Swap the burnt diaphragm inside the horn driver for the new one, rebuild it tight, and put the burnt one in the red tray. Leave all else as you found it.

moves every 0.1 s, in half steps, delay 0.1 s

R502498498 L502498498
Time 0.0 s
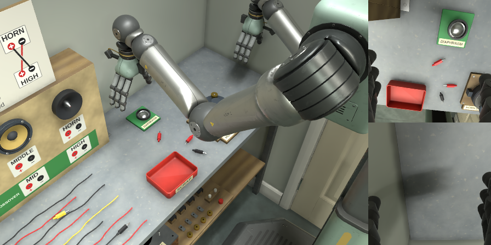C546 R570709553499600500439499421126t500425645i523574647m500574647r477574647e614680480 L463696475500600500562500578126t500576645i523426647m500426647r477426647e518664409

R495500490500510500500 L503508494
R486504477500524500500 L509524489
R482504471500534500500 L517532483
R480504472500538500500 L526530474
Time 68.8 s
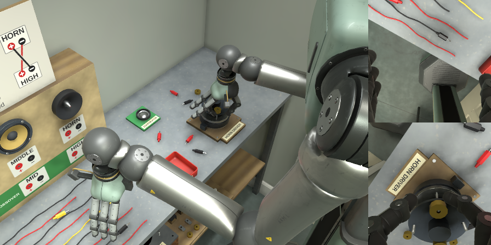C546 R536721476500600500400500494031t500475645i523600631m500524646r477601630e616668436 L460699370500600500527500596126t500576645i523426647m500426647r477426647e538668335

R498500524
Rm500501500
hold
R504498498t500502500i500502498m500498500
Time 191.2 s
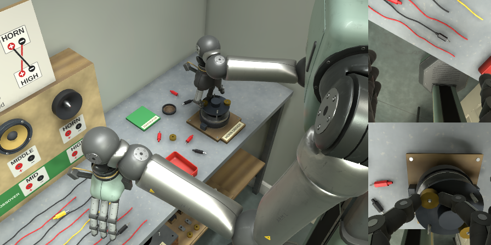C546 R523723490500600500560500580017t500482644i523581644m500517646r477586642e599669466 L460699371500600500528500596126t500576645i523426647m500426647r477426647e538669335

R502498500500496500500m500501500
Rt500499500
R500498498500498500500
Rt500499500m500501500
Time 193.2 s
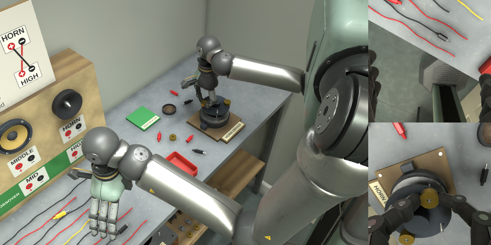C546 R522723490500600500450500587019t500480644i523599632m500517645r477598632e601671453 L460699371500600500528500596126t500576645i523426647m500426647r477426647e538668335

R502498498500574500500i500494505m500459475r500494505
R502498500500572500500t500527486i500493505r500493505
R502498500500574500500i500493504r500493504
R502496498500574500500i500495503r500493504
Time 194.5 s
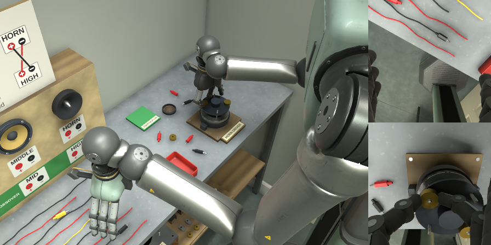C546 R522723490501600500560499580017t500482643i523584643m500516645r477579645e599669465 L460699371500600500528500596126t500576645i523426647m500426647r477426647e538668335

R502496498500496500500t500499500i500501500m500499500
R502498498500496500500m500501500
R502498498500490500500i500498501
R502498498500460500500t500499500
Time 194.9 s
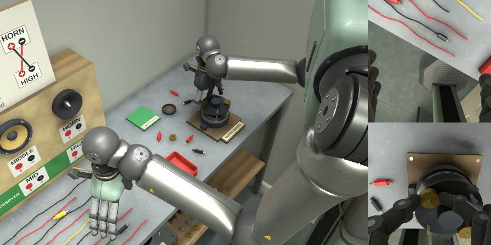C546 R522723490501600500557499582021t500480644i523585643m500519646r477579645e600669465 L460699371500600500528500596126t500576645i523426647m500426647r477426647e538668335

R502498500500430500500i500499500m500500499r500502499
R502498500500416500500t500497500i500504498m500502500r500504498
R502498498500412500500t500498500
R502498498500412500500m500501500
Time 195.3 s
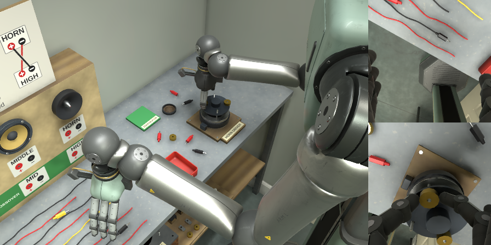C546 R522722490501600501507499600025t500478644i523585642m500520646r477582644e600670461 L460699371500600500528500596126t500576645i523426647m500426647r477426647e538668335

R502498500500412500500t500499501i500514489m500500501r500520486
R502500500500408500500t500502501i500515488m500497501r500520486
R502500498498414500500i500514489
R502498498500448500500t500504500m500495500
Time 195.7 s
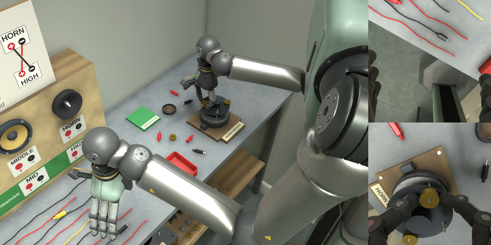C546 R523723490500600500443500582025t500477645i523598633m500520647r477599632e601671455 L460699371500600500528500596126t500576645i523426647m500426647r477426647e538668335

Rt500504500m500500499
R502498500500498502500t500505500m500500499
Rt500510496i500498501m500482493r500499501
Rt500520491i500496504m500466483r500496503
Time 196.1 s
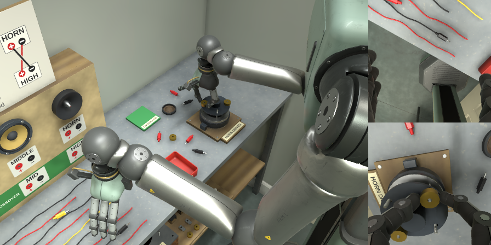C546 R523723490499600500431499573022t500480645i523603629m500520646r477602629e601671452 L460699371500600500528500596126t500576645i523426647m500426647r477426647e538668335

Rt500521490i500494505m500465482r500492506
R500498500500502500500t500522490i500494505m500466482
R502498498500508500500t500524488i500494505m500464479r500494505
R502498498500534500500t500526487i500494505m500461477r500493504
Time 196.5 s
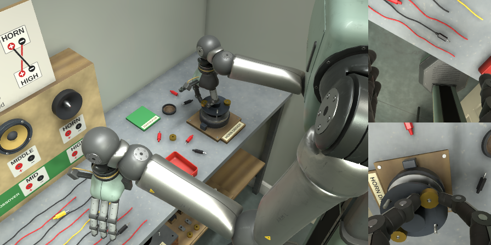C546 R522723490499600500432499573018t500481644i523597634m500517646r477595635e601671452 L460699371500600500528500596126t500576645i523426647m500426647r477426647e538668335

R502498498500560500500t500527486i500493505m500460476r500493504
R500496500500572500500r500493504
R500496500500574500500t500526487r500493504e495496533
R502498500500574500500i500496502m500461477
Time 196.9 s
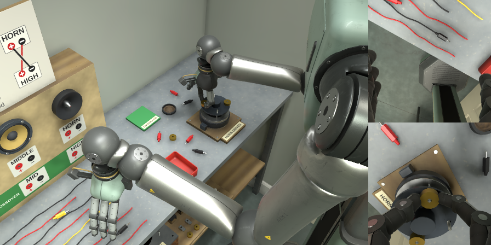C546 R523723490500600500469500595018t500481644i523589640m500517646r477588640e601671455 L460699371500600500528500596126t500576645i523426647m500426647r477426647e538668335

R502498500500574500500i500496502r500493504
R500496500500574500500i500496502r500494503
R500496498500572500500i500495503r500494503
R500496500500554500500
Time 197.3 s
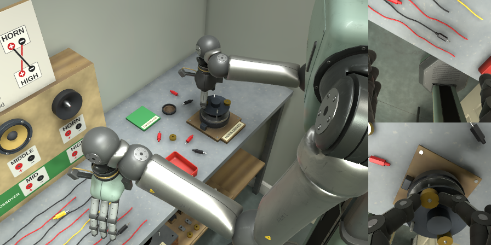C546 R523723490500600500530500595018t500481644i523585642m500517646r477580644e600670462 L460699371500600500528500596126t500576645i523426647m500426647r477426647e538668335

R500498500500534500500
R502498500500526500500
R502496500500526500500
R500496500500524500500
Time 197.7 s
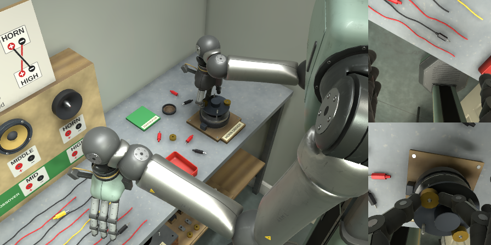C546 R523723490500600500549500587018t500481644i523582644m500517646r477578645e600669463 L460699371500600500528500596126t500576645i523426647m500426647r477426647e538668335

R500498500500522500500
R502496498500516502500
hold
R500498500500504500500
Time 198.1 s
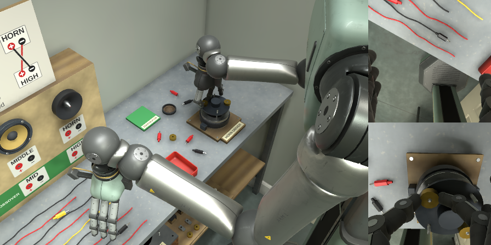C546 R523723490500600500559500581018t500481644i523582644m500517646r477578645e600669464 L460699371500600500528500596126t500576645i523426647m500426647r477426647e538668335

hold
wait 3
R502496498t500514494m500479491
R502494498500500500500t500499500m500499500
Rm500501500
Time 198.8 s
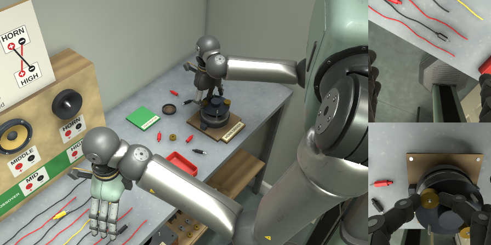C546 R523723490500600500560499580019t500481644i523582644m500518646r477578645e600669465 L460699371500600500528500596126t500576645i523426647m500426647r477426647e538668335

hold
Rt500500499
Rt500499500m500500499
R502498500t500497500m500502500
R502496500t500497500m500502499
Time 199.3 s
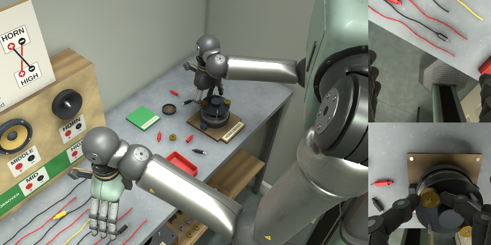C546 R522722490501600500560500580024t500478644i523582644m500520646r477578645e600669465 L460699371500600500528500596126t500576645i523426647m500426647r477426647e538668335

R502482498t500497500
R500466496500498500500t500499500i500506497m500501500r500507497
R489454489500490500500t500496500i500512493m500504500r500514492
R476450478500482500500i500511493m500504501r500516490
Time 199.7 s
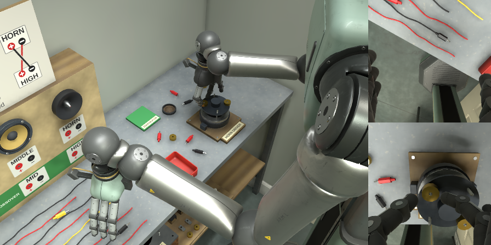C546 R522717490501600500558499581028t500476644i523585643m500522646r477581644e600668469 L460699371500600500528500596126t500576645i523426647m500426647r477426647e538668335

R455468462500476500500i500513490r500516490e462494525
R435488447500470500500i500510492r500511492
R427510442500466500500i500509492r500508494
R431528444500466500500i500507494r500504496
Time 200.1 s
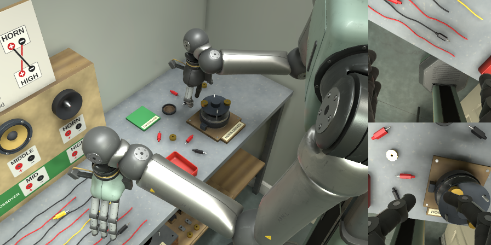C546 R510712481501600501541499591035t500473645i523596635m500525647r477599633e593667474 L460699371500600500528500596126t500576645i523426647m500426647r477426647e538668335

R439546449498466500500r500503498
R448560456498466502500i500503498
R461568467500468502500i500504496r500504496
R474572478500468502500i500503497
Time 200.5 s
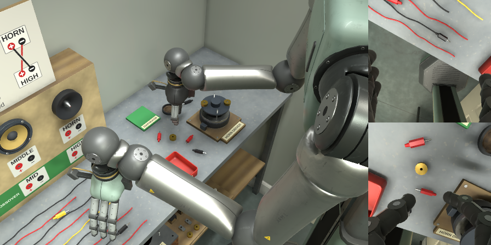C546 R497724471501600500516500599035t500472645i523600632m500525647r477600632e581669461 L460699371500600500528500596126t500576645i523426647m500426647r477426647e538668335

R487566489500470502500
R498556494500474502500
R502530498502484502500r500501499
R504510500
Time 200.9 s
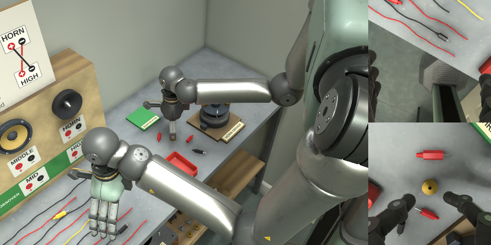C546 R494737468500600500494500600035t500472645i523602629m500525647r477602629e577670447 L460699370500600500528500596126t500576645i523426647m500426647r477426647e538668335

hold
hold
R500514500498500500500
R500530500
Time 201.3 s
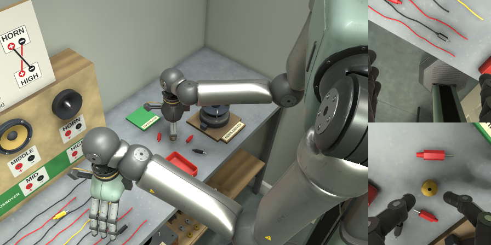C546 R494739468500600500494500600035t500472645i523602629m500525647r477602629e577670446 L460699371500600500528500596126t500576645i523426647m500426647r477426647e538668335

R500530500
R500524500
R502514500
hold
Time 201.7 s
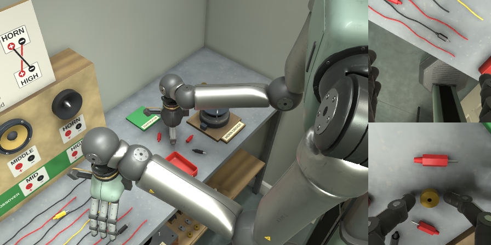C546 R494744468500600500493500600035t500472645i523602629m500525647r477602629e575670443 L460699370500600500528500596126t500576645i523426647m500426647r477426647e538668335

hold
Rt500501500m500498500
Rt500504500m500495500
hold
Rt500504500m500495500
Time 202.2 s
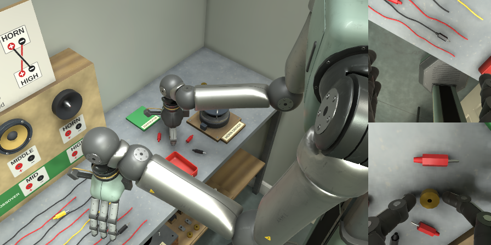C546 R494745468500600500494500600031t500474645i523602629m500523647r477602629e575670442 L460699370500600500528500596126t500576645i523426647m500426647r477426647e538668335

Rt500504500m500495500
Rt500504500
Rt500504501
Rt500499500
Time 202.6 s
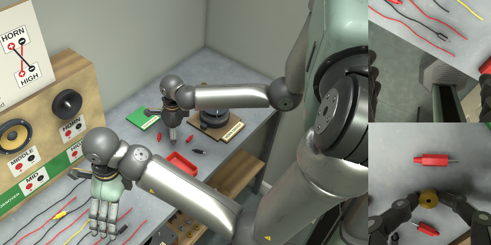C546 R494745468500600500494500600022t500478645i523602629m500519647r477602629e575670442 L460699370500600500528500596126t500576645i523426647m500426647r477426647e538668335

Rt500503499i500498502m500493497r500498502
Rt500507497i500494505m500486495r500496504
Rt500510496m500484493r500494505
Ri500494505m500486495r500494505
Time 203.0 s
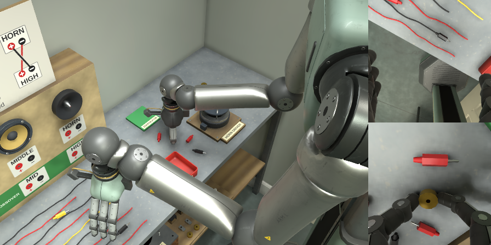C546 R494745468500600500494500600020t500478644i523600632m500516646r477601631e575670442 L460699370500600500528500596126t500576645i523426647m500426647r477426647e538668335

Rt500510497i500494505m500486495r500494505
Ri500493505r500494505
Ri500493505r500493505
R502496500i500493504r500493505
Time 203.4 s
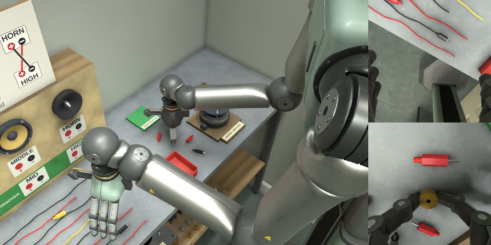C546 R494745468500600500494500600019t500479644i523592637m500516646r477594636e575670442 L460699370500600500528500596126t500576645i523426647m500426647r477426647e538668335

R502486500500490500500i500493504m500485494
R504474500500478500500i500493504r500495503
R508466501500470500500i500493504r500497502
R512462503500466500500
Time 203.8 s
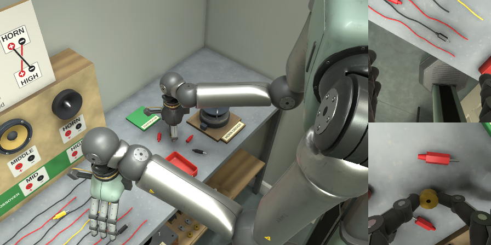C546 R494741468500600500483500598019t500479644i523585642m500516646r477587641e576670444 L460699370500600500528500596126t500576645i523426647m500426647r477426647e538668335

R518460504498464500500i500496502r500498501
R523456506498464500500r500499500
R529454510500464500500
R535456511500464498500i500498501r500499501
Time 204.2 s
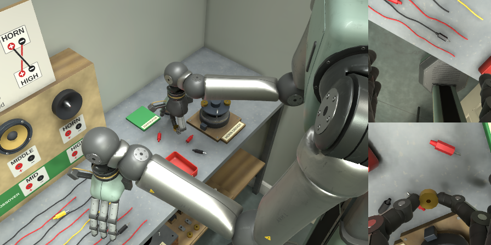C546 R498732470500600500457500590019t500479644i523580644m500516646r477585642e583671449 L460699371500600500528500596126t500576645i523426647m500426647r477426647e538668335

R537460513500464498500r500496502
R537464513500464500500r500497502
R541464515500464500500r500501499
R543466514500466500500r500501499
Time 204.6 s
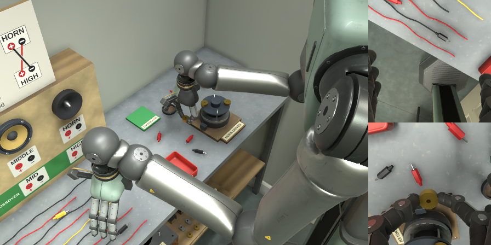C546 R506723473500600500433500575019t500479644i523579645m500516646r477582644e591671453 L460699371500600500528500596126t500576645i523426647m500426647r477426647e538668335

R543470514500466500500
R545472514500464498500r500498501
R548474516500464498500r500497501
R548476516500464500500
